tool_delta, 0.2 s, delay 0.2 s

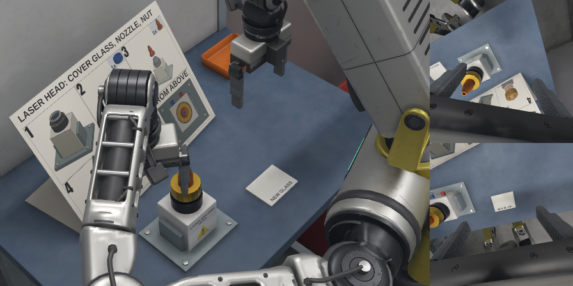R 78 788 887, 0 100 0, 68 0 73, 110. L -112 778 627, 1 100 1, -99 1 -17, 110. Base. Camera 1039, 0 73 68, 100 0 0

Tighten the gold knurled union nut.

R500500500 L523517498500500490500
